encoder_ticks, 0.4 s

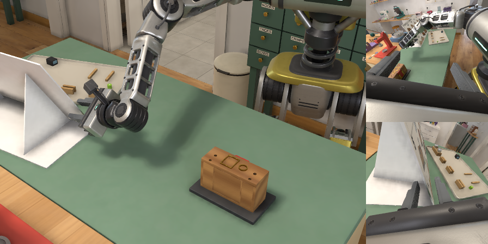R joints 89 34 -133 51 -118 102 99, 482 -544 87, -34 -88 -33, -86 14 50, 34. L joints 39 32 12 141 -66 87 -24, 268 106 363, 9 -96 -26, -92 1 -38, 110. Torso joints 429. Base. Camera 1322 32 734, -78 -27 -57, -33 94 0
3057,2435,537,2624,709,3206,3179,34,2488,2413,2181,3649,1292,3039,1780,110,429,0,0,2048

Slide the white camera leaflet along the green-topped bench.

3042,2460,578,2612,667,3198,3157,34,2493,2414,2179,3647,1293,3038,1783,110,428,0,0,2048
